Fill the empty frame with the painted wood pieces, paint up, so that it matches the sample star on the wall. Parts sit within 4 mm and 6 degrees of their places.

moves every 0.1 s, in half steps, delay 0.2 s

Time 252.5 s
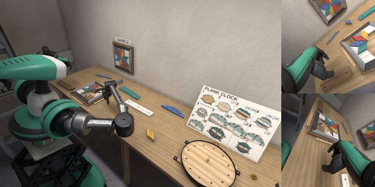C535 R439672475500600501448499586032t515514625i515579625m507543574r490540566l478539559e482634379 L340646551500600500436500423028t515483624i515423626m506457574r490460566l478461559e260636492

R597510407497480501500
R596510409497478501500
R594508408497478501500
R590508410497480501500
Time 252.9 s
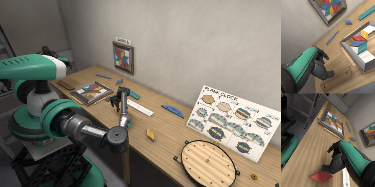C535 R459674456500600501437499577032t515514625i515579625m507543574r490540566l478539559e477635357 L340646550500600500436500423028t515483624i515423626m506457574r490460566l478461559e260636492

R585508416497482501500
R571506431500484500500
R550506453500488500500
R530502474
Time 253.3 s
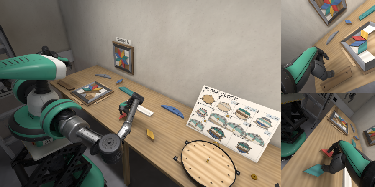C535 R477676438500600500427500568032t515514625i515579625m507543574r490540566l478539559e471634346 L340646550500600500436500423028t515483624i515423626m506457574r490460566l478461559e260636492

R515502488497498501500
hold
R500500500
hold
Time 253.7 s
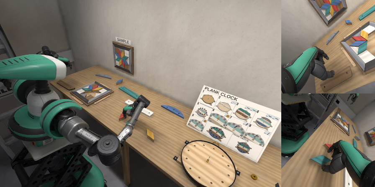C535 R482676433499600500424499565032t515514625i515579625m507543574r490540566l478539559e470634344 L340646551500600500436500423028t515483624i515423626m506457574r490460566l478461559e260636492

hold
R500504500
R500508500
R501518498
R501524498
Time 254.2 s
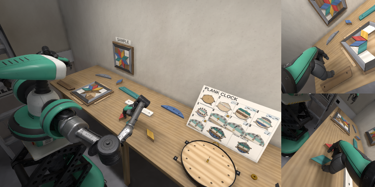C535 R482677433500600500424500565032t515514625i515579625m507543574r490540566l478539559e470634344 L340646551500600500436500423028t515483624i515423626m506457574r490460566l478461559e260636492

R501528498501498498500
R501526498t500503500i500497500
R501520498t500505500i500495500
R501512498t500505500i500495500
